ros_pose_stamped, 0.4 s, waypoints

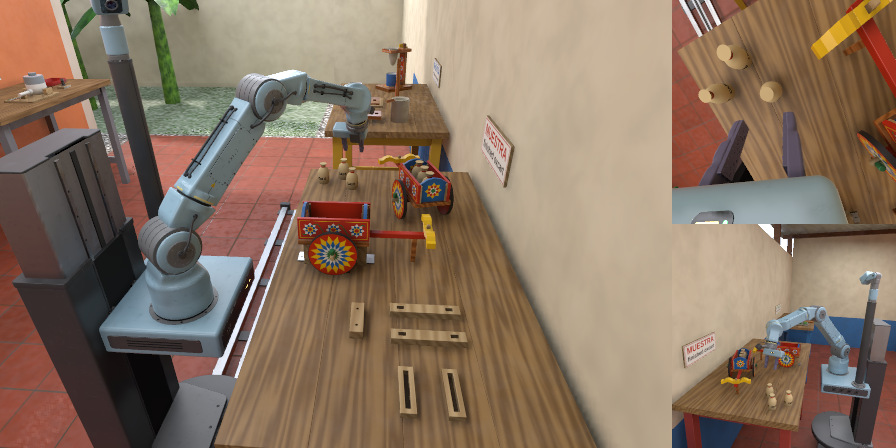R 484 525 160, 8 39 -92, 98 -21 0, 42. Base. Camera 520 -808 637, -8 86 -50, 100 8 -1
pose: {position: {x: 0.4842, y: 0.5254, z: 0.1605}, orientation: {x: -0.762, y: -0.615, z: -0.158, w: 0.127}}
gripper: {position: 0.0422}
base: {forward: 0.0000, left: 0.0000, turn_left: 0.000}

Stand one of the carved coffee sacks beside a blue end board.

pose: {position: {x: 0.4363, y: 0.6269, z: 0.1073}, orientation: {x: -0.776, y: -0.596, z: -0.164, w: 0.130}}
